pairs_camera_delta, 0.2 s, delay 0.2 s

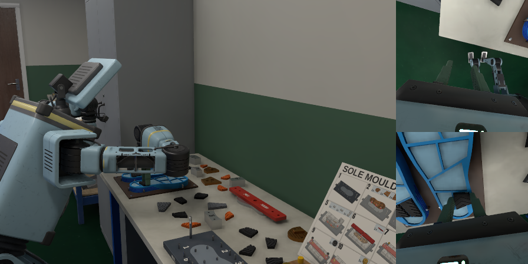R -221 207 1629, 0 98 21, 42 19 -89, 37. L -524 71 1874, 1 98 21, 42 18 -89, 44. Base. Camera 584, -1 -98 -21

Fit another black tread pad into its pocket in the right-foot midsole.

R: position x=+0 y=+3 z=+1 grip=+15 | L: position x=+0 y=+0 z=+0
